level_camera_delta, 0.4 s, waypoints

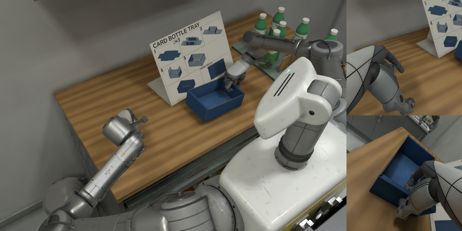R 283 1069 1091, -9 99 -6, -83 -11 -54, 0, tips 18 38 122, 20 59 121, 7 49 67, -11 46 61. L -120 981 794, 40 89 23, 43 4 -90, 42, tips 12 -10 131, 16 -91 132, 6 -47 80, -11 -43 71. Base. Camera 1115, 1 75 66, 100 -1 0

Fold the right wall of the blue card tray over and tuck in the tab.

R545502533500500499500t502521491i503485490m500499501r500500500 L502498497499485493501t500500500i500500500m500500499r500500500 B500500500
